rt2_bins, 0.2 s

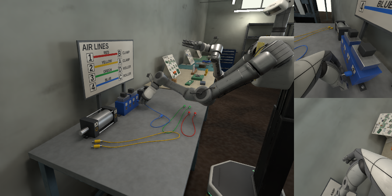R 589 -163 457, 74 65 17, 66 -75 3, 104, tips 9 -10 133, 25 112 135, 7 113 135, -11 113 131. L 819 220 41, 58 -17 -80, 4 -97 24, 0, tips 18 -39 123, 19 -60 123, 7 -47 73, -11 -44 64. Base. Camera 309 1232 490, 39 -86 -35, -91 -42 1

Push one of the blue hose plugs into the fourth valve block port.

0 129 128 128 128 128 128 0 128 128 128 128 128 128 128 128 128 128 128 128 120 129 127 128 128 128 255 128 126 127 128 129 127 128 128 127 128 127 127 128 128 128
